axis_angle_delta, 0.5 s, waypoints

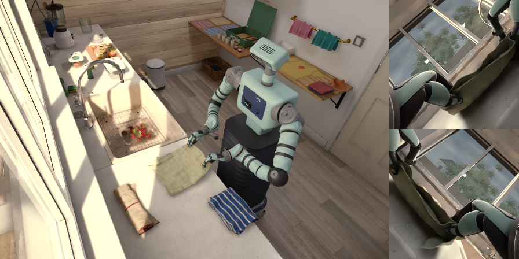R 429 -87 961, 69 11 -72, 71 11 70, 0, tips 13 32 105, 19 41 105, 7 41 106. L 432 84 962, 68 -13 -72, -71 14 -69, 0, tips 12 -33 106, 17 -42 105, 5 -40 105. Base. Camera 1006 820 2063, -41 -62 -67, -86 51 6

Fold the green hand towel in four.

right position: -1.2 0.0 -1.8; rotation: 0.08 -1.00 0.00 3.9; thumb: 0.2 2.5 -1.1; index: -0.3 -1.4 -0.7; middle: -0.2 -0.9 -0.5
left position: -1.3 0.1 -1.7; rotation: -0.20 -0.98 0.00 4.1; thumb: 0.3 -2.5 -1.1; index: -0.1 1.5 -0.7; middle: 0.0 0.6 -0.3
base: 0.0 0.0 0.0
